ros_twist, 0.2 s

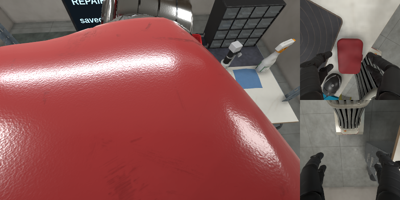R 326 2 204, 0 0 -100, 0 100 0, 126, tips 18 -74 147, 18 74 147, -18 74 147, -18 -74 147. L 241 351 44, 0 0 -100, 42 -91 0, 87, tips 18 50 146, 18 -53 147, -18 -53 147, -18 52 147. Camera 16 65 798, 3 47 -88, 100 -7 0

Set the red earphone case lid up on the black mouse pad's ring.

right_twist: {linear: {x: 0.000, y: 0.000, z: 0.000}, angular: {x: 0.00, y: 0.00, z: 0.00}}
right_gripper: {position: 0.126}
right_thumb: {thumb_x: 0.000, thumb_y: 0.000, thumb_z: 0.000}
right_index: {index_x: 0.000, index_y: 0.000, index_z: 0.000}
right_middle: {middle_x: 0.000, middle_y: 0.000, middle_z: 0.000}
right_ring: {ring_x: 0.000, ring_y: 0.000, ring_z: 0.000}
left_twist: {linear: {x: -0.001, y: -0.001, z: -0.088}, angular: {x: 0.00, y: 0.00, z: 0.00}}
left_gripper: {position: 0.074}
left_thumb: {thumb_x: 0.000, thumb_y: -0.026, thumb_z: 0.000}
left_index: {index_x: 0.000, index_y: 0.060, index_z: 0.000}
left_middle: {middle_x: 0.000, middle_y: 0.060, middle_z: 0.000}
left_ring: {ring_x: 0.000, ring_y: -0.053, ring_z: 0.000}
